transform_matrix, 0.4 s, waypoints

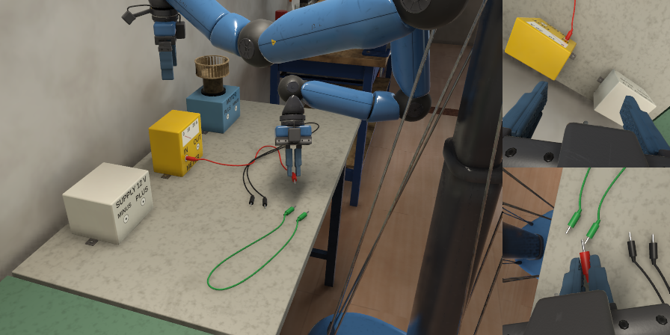R 297 -91 89, -9 50 -86, 98 18 0, 11. L 626 -117 355, 2 -2 -100, -22 98 -2, 94. Base. Camera 232 1021 733, 14 -86 -49, -99 -16 -1
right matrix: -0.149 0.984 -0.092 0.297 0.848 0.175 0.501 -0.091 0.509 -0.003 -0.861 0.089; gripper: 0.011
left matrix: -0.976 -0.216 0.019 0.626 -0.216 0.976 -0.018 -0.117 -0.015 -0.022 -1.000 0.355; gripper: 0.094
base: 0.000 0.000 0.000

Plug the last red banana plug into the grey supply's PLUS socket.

right matrix: -0.148 0.985 -0.092 0.297 0.844 0.175 0.508 -0.096 0.516 -0.003 -0.857 0.088; gripper: 0.000
left matrix: -0.976 -0.215 0.019 0.625 -0.215 0.976 -0.012 -0.125 -0.016 -0.016 -1.000 0.355
base: 0.013 0.030 -0.034
